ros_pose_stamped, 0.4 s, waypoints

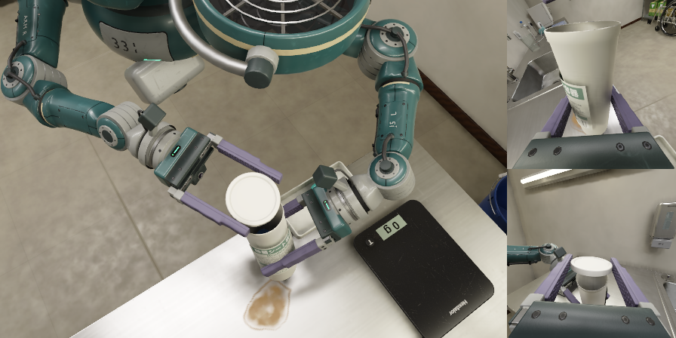R 396 277 264, 33 94 2, 94 -33 -8, 73. L 422 293 126, 53 -72 -45, -85 -48 -23, 62. Camera 576 310 736, -43 -9 -90, -21 98 0
right_pose: {position: {x: 0.3963, y: 0.2772, z: 0.2644}, orientation: {x: -0.587, y: -0.383, z: -0.565, w: 0.436}}
right_gripper: {position: 0.0733}
left_pose: {position: {x: 0.4222, y: 0.2935, z: 0.1261}, orientation: {x: 0.703, y: -0.479, z: 0.495, w: 0.178}}
left_gripper: {position: 0.0620}

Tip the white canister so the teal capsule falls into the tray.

right_pose: {position: {x: 0.4213, y: 0.2857, z: 0.2230}, orientation: {x: -0.556, y: -0.370, z: -0.609, w: 0.428}}
right_gripper: {position: 0.0637}
left_pose: {position: {x: 0.4314, y: 0.2755, z: 0.0946}, orientation: {x: 0.717, y: -0.411, z: 0.504, w: 0.252}}
left_gripper: {position: 0.0525}
